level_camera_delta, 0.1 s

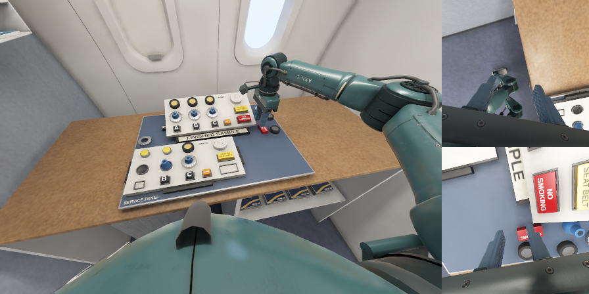R 161 368 491, -1 100 0, -22 0 98, 36. L -461 274 73, 0 100 0, 28 0 96, 60. Base. Head -7 47. Camera 470, 0 73 68, 100 0 0

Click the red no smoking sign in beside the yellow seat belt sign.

R525512526501499500500 L500500500 B500500500
